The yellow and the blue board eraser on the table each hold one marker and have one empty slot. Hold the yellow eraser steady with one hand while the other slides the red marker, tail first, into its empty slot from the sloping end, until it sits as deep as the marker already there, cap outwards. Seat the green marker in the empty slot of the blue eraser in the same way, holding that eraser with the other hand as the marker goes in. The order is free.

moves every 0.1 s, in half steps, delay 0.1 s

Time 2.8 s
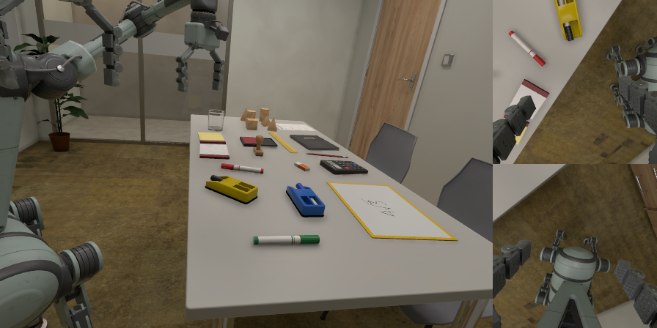C520 R441513350500600500443500418116e374472302 L470522450500600500443500418116e410480508

hold
L504506502500498500500
R500500500500500500460 L511514507501494502460
R500500500500500500460 L526530515502490503460
R500500500500500500460 L539548521503484505460
L553564528504478507500
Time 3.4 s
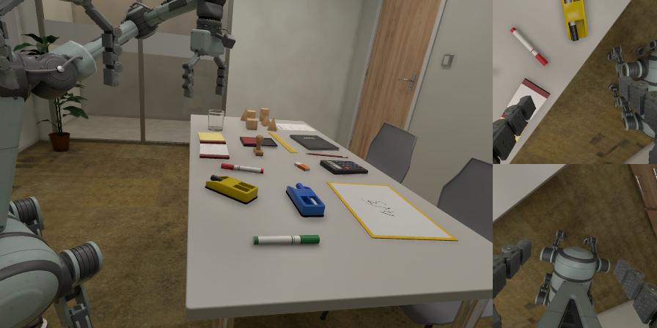C520 R441513350500600500443500418108e374472302 L476529453497600501450499413116e414481507

R500500500500500500460 L562574534505474508500
R500500500500500500460 L569582539505472508460
R500500500500500500462 L572588540505470508460
L572588540504470510461e555526475
L568582537503472508500e553522472
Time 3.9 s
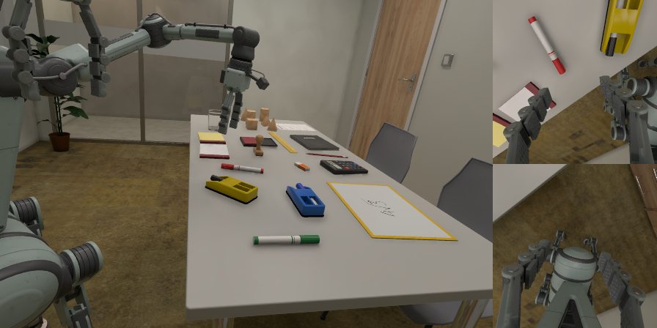C520 R441513350501600500443500418064e374472302 L494552464486599503476499403066e428488502

L561572533503476505500
L552558526502480503500
L537542517502484503500
L522524510
L510510505499496498500
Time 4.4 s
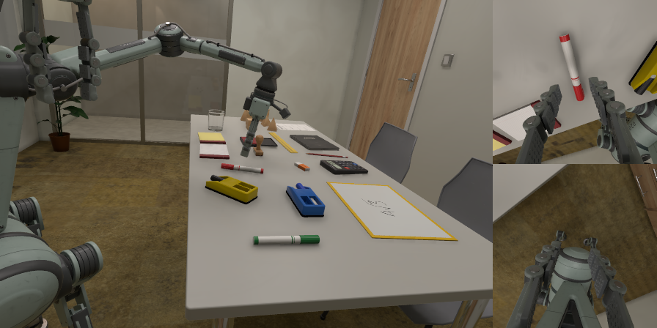C520 R441513350500600500443500418044e374472302 L506567470480598502493500400044e439492495

L504502500499498498500
L502500499
hold
hold
L500504500
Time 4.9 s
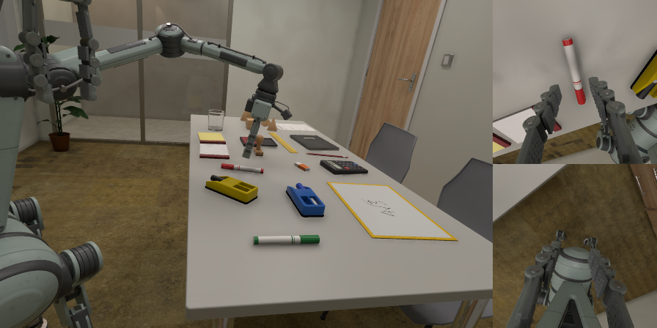C520 R441513350500600500443500418044e374472302 L507567470480598501493500400044e439493495

L500510500
L501522497
L501532497500502500500
L500538500
L500540500500500500460
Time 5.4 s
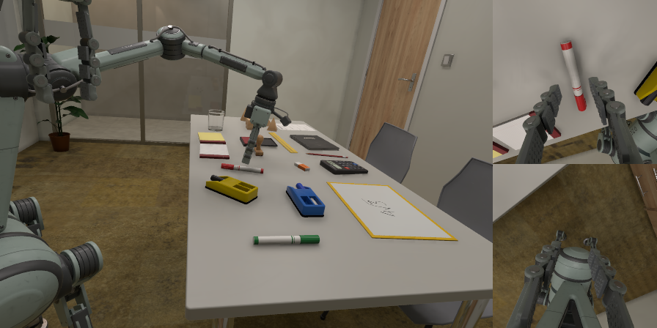C520 R441513350500600500443500418044e374472302 L507575470480598502492500400044e440495495

L500534500500500500460
L502522499500500500460
L500512500
hold
L500500500499500498460
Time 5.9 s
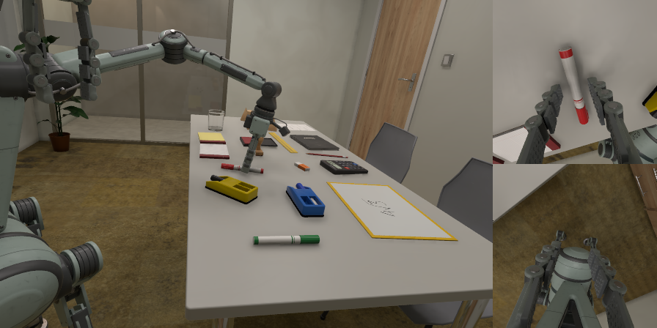C520 R441513350500600500443500418044e374472302 L507579470480598502492500400030e441497494

hold
hold
hold
hold
R504506507502502499500 L500490500
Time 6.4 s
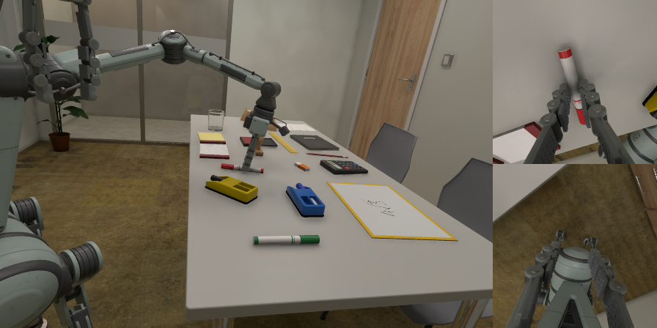C520 R441513350500600500443500418044e374472302 L507579470480598501492500400014e441497495

R512514516503502498500 L500480500
R524524530507504496500 L500468500
R534534543510506494500 L498458497501502502500
R543546558511508491500 L498452482501506502500
R551556567514510489500 L498452466500510500500
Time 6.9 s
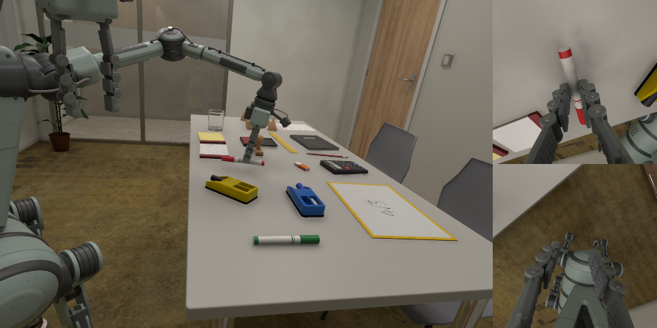C520 R448521360505600507440509421044e380477304 L507569468480598502490500400014e440494494

R558562577518510487500e534528521 L497462446500516500500e507466474
R562566584518512484500 L494472426501522502500e514464463
R566570586517514482500 L491480407500528500500e519466455
R567572588517512482500 L490484393498532501500
R566566586517512482500 L489488382498536501500
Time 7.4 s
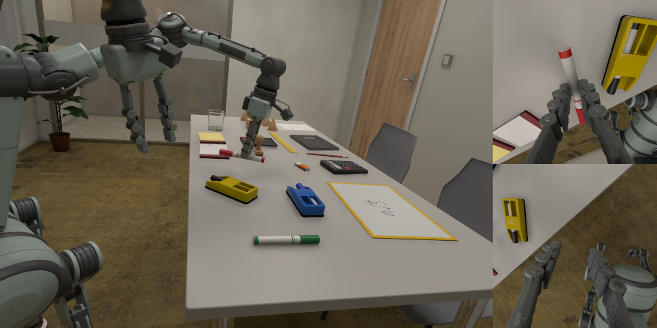C520 R467541386522595522434531432044e391486313 L505561443481598508465501407014e444484483

R563564581517512482500 L489492373497538499500
R555556572515510483500 L487500374497538499500
R545548561512508485500 L488506375498536501500
R537538548510508489500 L491512383498534501500
R528528534508506490500 L492516394497532499500
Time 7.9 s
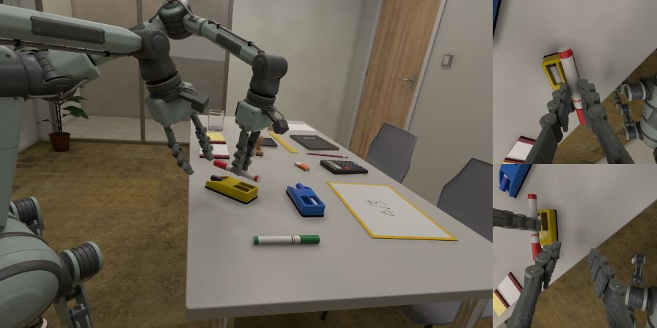C520 R479554402534589530433545442044e399496323 L502562412484598514437500423014e452479460

R517516520 L492516413497526499500e521514447
R507506507 L494516430497520499500e519518459
L496512453497514499500
R500500500 L499506472499510498500
L500502488
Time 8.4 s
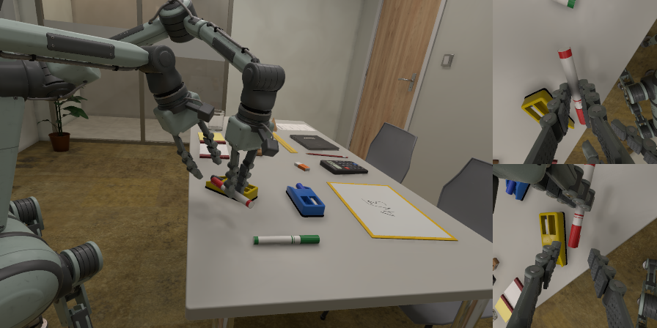C520 R482557404537588531433548443044e400498325 L500566395487598516424500436014e457481448

L501502497
hold
hold
R502506503
R504514507
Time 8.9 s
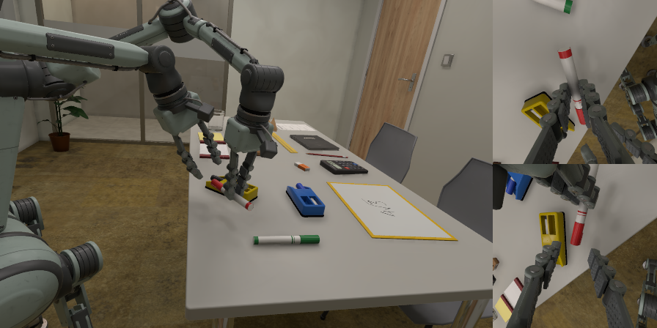C520 R482557405537588531433548443044e400498325 L500566394487598515423500436014e457481448

R509524511
R512532511
R515536512
R515534512502500499460
R513526509502502499460
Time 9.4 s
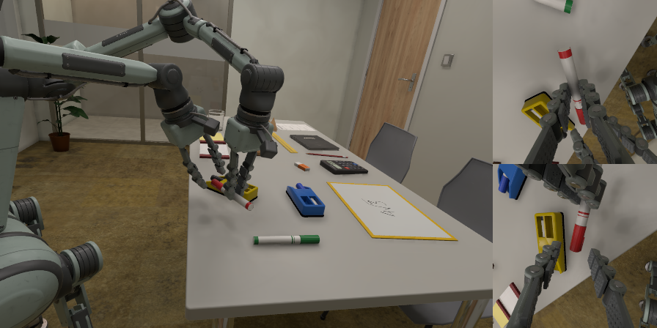C520 R485566408537588531433548443044e402504329 L500566394487598515423500436014e457481448

R506516506500502500460
R502508503
hold
hold
hold
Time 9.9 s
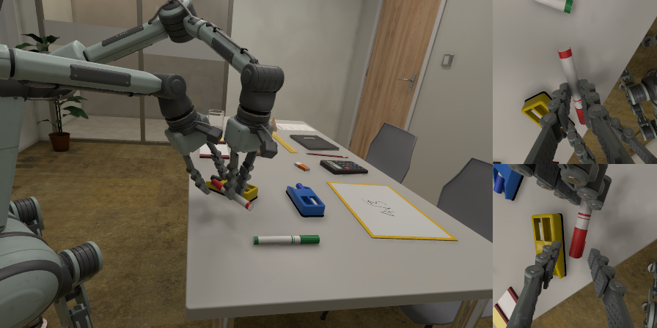C520 R486568409537588531433548444044e403505331 L500566394487598515423500436014e457481448

hold
R500500500500500500461
hold
hold
L500500500500500500516
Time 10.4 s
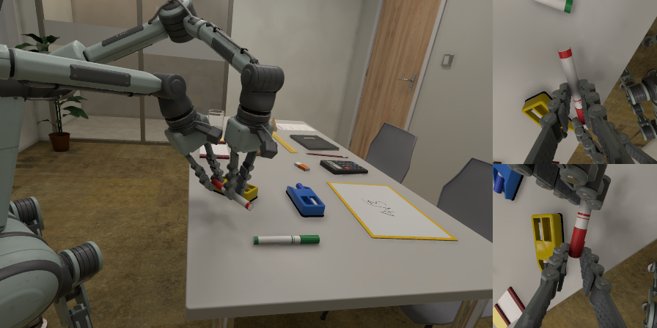C520 R486568409537588531433548444017e403505331 L500566394487598515423500436014e457481448

hold
hold
hold
hold
hold
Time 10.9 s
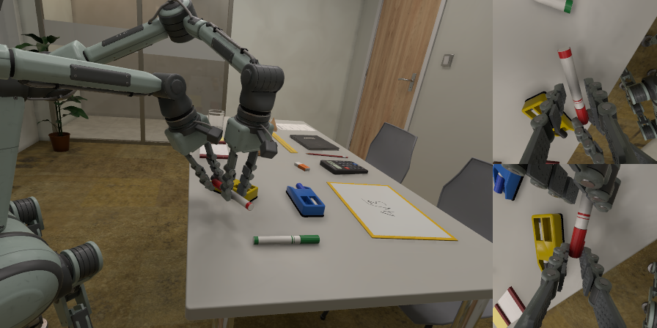C520 R486568409537588531433548444017e403505331 L500566394487598515423500436030e457481448

L500498500500500500514
L500490500
L500480500
L500468500
L500460504500498500500e496496512
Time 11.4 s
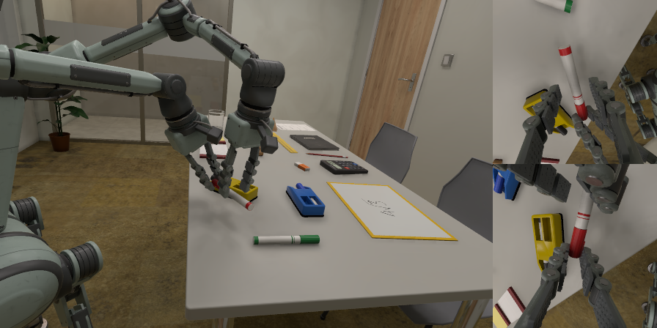C520 R486568409537588531433548444017e403505331 L500562394487598515423500436044e456480449

L502464522500492500500e499506529
L507476545501488502534e497508540
L510500569502482503500
L511524585504476502500
L511540590505476504500
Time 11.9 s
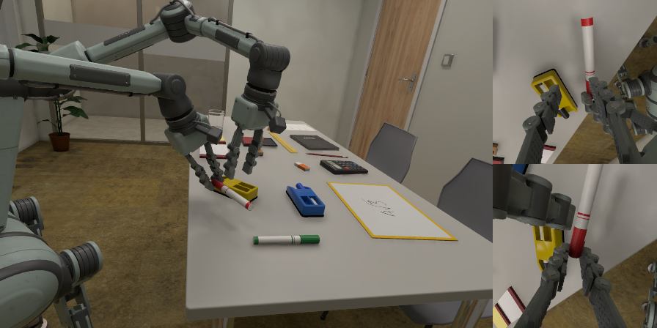C520 R486568409537588531433548444017e403505331 L502560411483598514435500424045e454482461

L511542585503478505500
L508534566502482503500
L504524545503488501500
L504512521
L501504506
